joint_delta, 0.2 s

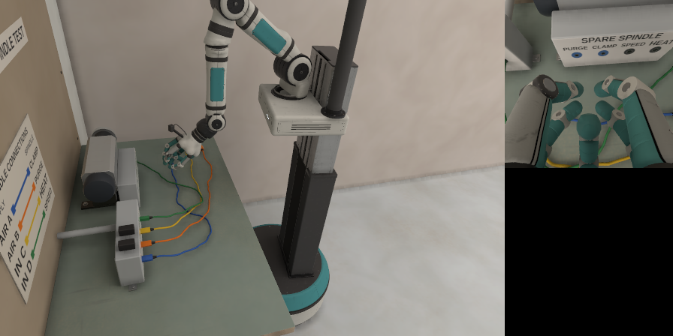R joints -18 43 136 14 -44 144, 534 116 157, 70 6 -71, -52 -63 -57, 25, tips 0 -24 147, 23 -8 147, 10 13 147, 12 -17 93, -16 -5 146. Torso joints 863. Base. Camera 422 1256 904, -15 -82 -56, -99 14 7

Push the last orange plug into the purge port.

R518505520585496510499t500500500i500500500m500500499r500500501l500500500 B500500500
